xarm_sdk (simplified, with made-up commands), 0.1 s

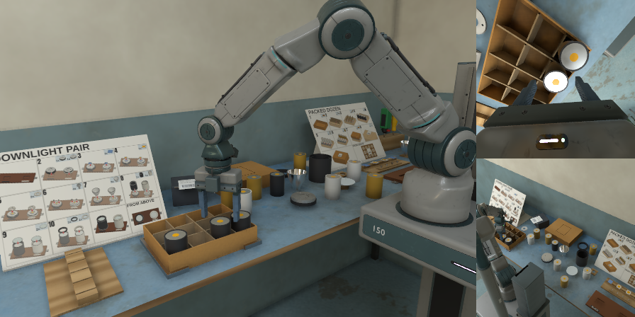R 478 -317 100, 0 1 -100, -60 80 0, 78. Base. Camera 862 371 469, -52 -81 -27, -84 55 -3
arm.set_servo_cartesian([478.5, -317.5, 100.2, 179.7, 0.2, -143.0])
arm.set_gripper_position(606)
base.move(0.0, 0.0, 0.0)

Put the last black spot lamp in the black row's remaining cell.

arm.set_servo_cartesian([457.3, -329.3, 130.1, 179.7, 0.2, -143.5])
